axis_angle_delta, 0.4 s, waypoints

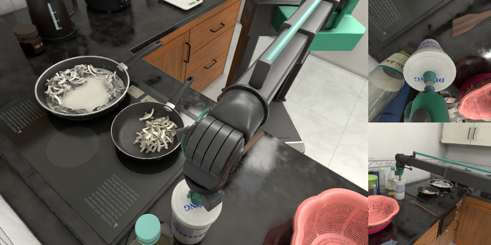R 828 -660 150, 0 0 -100, -50 87 0, 40. Camera 1005 -744 612, -63 14 -77, 12 99 8

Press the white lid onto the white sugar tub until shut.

position: -0.1 0.1 3.1; rotation: -0.68 -0.73 0.00 3.4
